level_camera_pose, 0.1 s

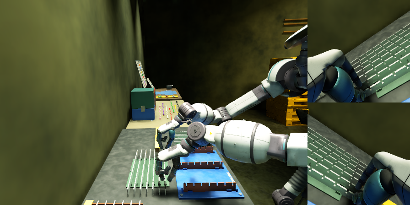R 44 498 1106, -12 99 0, -99 -12 2, 0, tips 21 43 153, 24 73 155, 9 54 93. L 35 500 786, -12 99 0, 99 12 -3, 1, tips 22 -43 153, 24 -73 155, 9 -55 93. Base. Camera 558, -1 20 98, 100 4 0
R511625526488599500401488502000t500500500i500500500m500500500 L509625446488599500599512497001t500500500i500500500m500500500 B500500500

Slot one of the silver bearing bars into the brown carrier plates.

R511625527488599500401488502000i500499500m500500499 L508626446488599500599512497000m500500499
